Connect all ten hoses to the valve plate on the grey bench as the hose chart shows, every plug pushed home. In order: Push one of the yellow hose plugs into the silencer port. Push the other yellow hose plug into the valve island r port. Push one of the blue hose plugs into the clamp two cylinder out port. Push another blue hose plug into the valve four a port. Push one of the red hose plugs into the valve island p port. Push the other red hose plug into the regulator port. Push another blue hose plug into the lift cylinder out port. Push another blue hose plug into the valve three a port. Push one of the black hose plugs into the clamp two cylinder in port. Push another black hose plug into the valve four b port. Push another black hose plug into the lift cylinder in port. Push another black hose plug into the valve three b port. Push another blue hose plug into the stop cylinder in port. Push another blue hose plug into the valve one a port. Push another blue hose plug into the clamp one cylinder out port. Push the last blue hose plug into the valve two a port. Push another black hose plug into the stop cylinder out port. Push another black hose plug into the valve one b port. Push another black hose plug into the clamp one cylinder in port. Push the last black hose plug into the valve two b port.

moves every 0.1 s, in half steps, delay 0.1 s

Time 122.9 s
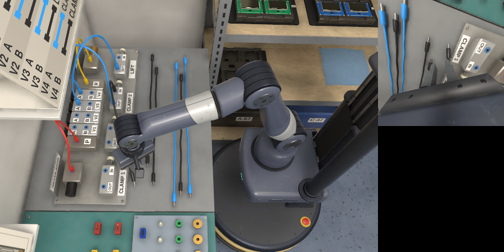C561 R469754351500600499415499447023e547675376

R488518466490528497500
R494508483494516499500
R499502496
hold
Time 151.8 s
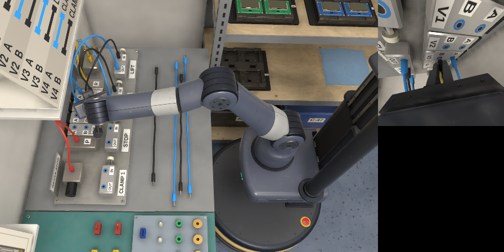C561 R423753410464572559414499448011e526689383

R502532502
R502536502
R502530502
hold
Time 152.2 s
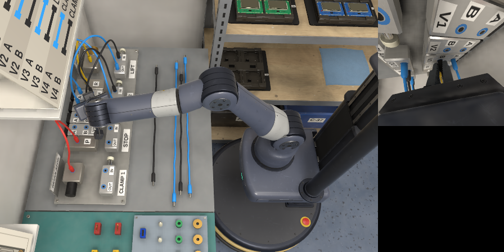C561 R423754410463571560414499448011e526689383

R502516502
R502506502
R502500502
R502494502
hold
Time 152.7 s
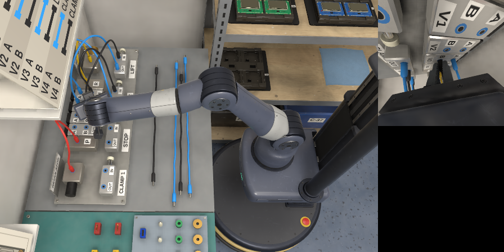C561 R423754410464572559414500448011e526690383

hold
R502496502500502500512
hold
hold
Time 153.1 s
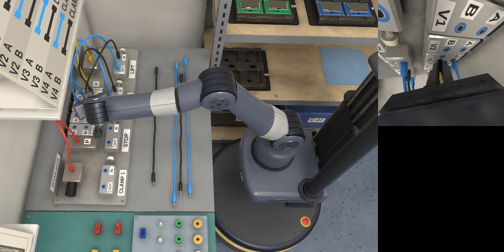C561 R423754410465573559414500449016e526690383

hold
hold
hold
hold
R511490489491502495500
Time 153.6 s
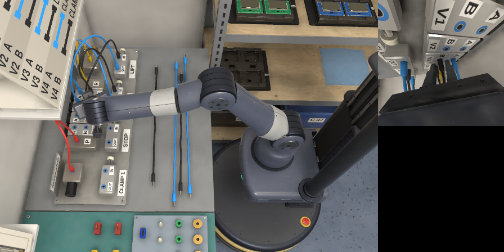C561 R423754410465573559414500449023e526690383

R521482475481504489500
R543478463470508484500
R566482456462512479500
R585484451458512478500
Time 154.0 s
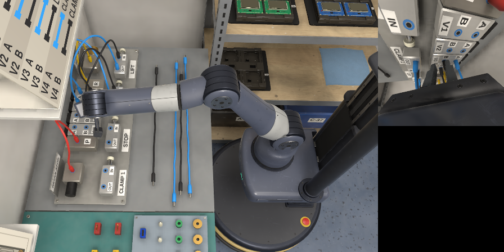C561 R430750404475585547412500453023e527688383

R596494446456512480500
R598500444458512480500
R596504442460514483500
R595506438462514483500
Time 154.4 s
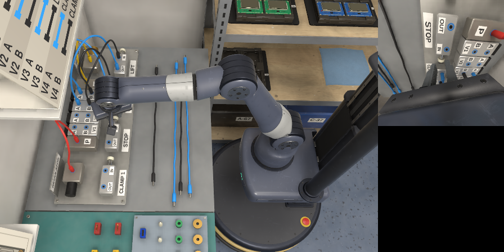C561 R450749392491598520408499461023e537680385

R593508435464514485500
R589510433463514487500
R590510431463514487500
R586512428463514489500
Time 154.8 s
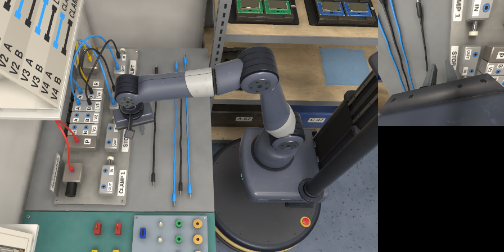C561 R472752375502599489404499472023e552671386

R582514428463512489500
R582514428461512489500
R582516428461514491500
R580518428459514493500
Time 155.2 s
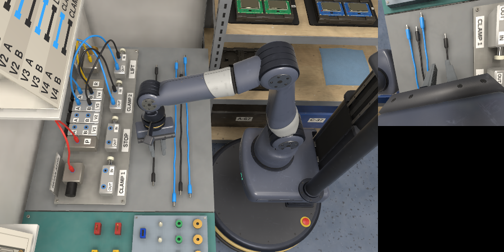C561 R487754361506593465402499481023e560668387

R578520427457514492500
R576518429456514494500
R571516433460514495500
R555512447468512496500
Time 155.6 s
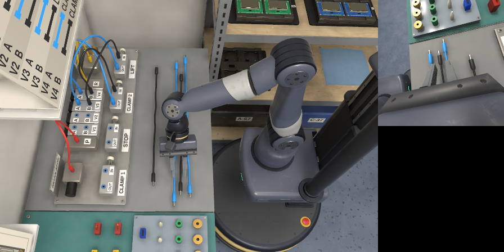C561 R503758345505578437400499491023e569665387

R537508464478508499500
R518504482488504498500
hold
R502500500
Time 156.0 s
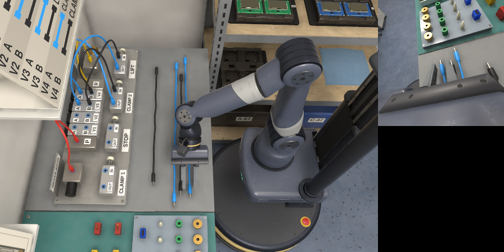C561 R510760338503568427400500496023e572665387

hold
hold
R504508502
R506518503500500502500
R504524501
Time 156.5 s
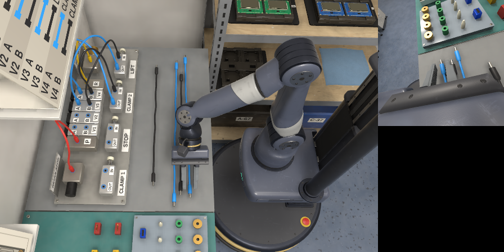C561 R511761338503568427400500496023e572665387

R502524500
R500518500
R500510502
hold
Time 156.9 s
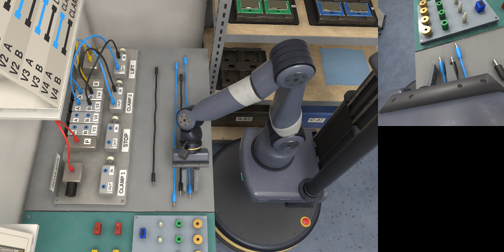C561 R511766338502568427400499496023e569665387

hold
R500500500500500500477
hold
hold
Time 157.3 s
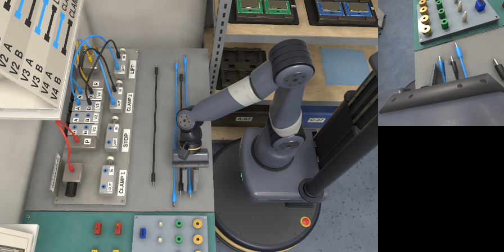C561 R511766338502568427400499496015e568666387

hold
hold
hold
R497484506510500499500
R490466513520502501500
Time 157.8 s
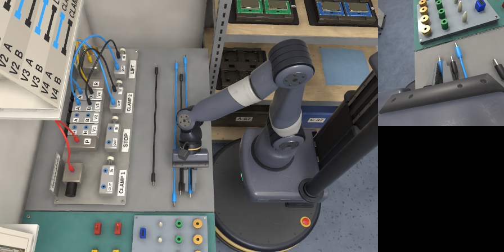C561 R511766338503569428400500496011e568666387

R473456523532502502500
R455454533540502501500
R438458542546502502500
R427464549546504502500
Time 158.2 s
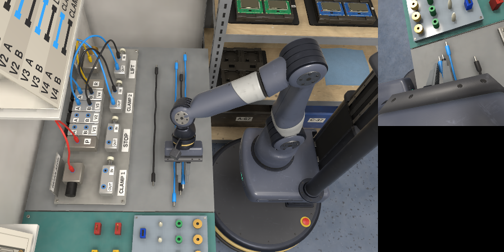C561 R503756344501585448400500498011e575664386

R420472554544504500500
R418476558546504500500
R416478560546504502500
R416480560546506502500
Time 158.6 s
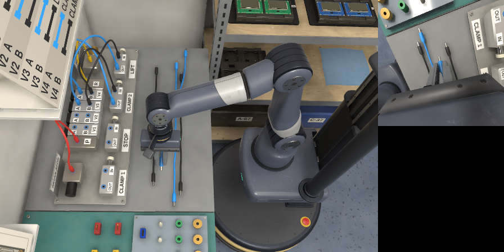C561 R486750356500598480400500500011e566666384

R418482558546506500500
R422484558547506498500
R426486557547506498500
R429488553545506498500
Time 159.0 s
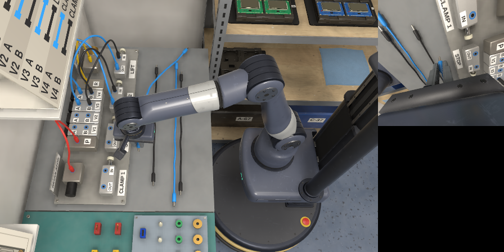C561 R468746369501599514400500506011e551672380

R431492550545506496500
R435498548547508496500
R440506545547508496500
R444514541545506494500
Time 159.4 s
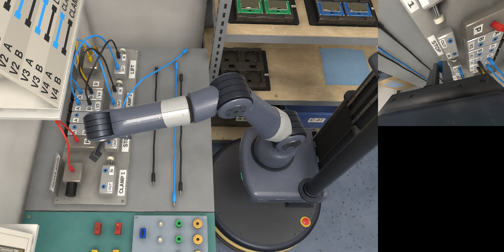C561 R453745380505588547401499512011e534684374

R457520533537506495500
R473522523527504495500
R488514513515502496500
R498506504504500499500
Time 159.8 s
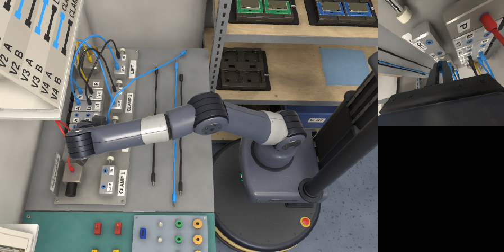C561 R444749386511574566401500516011e520699370

R502500502
hold
hold
hold
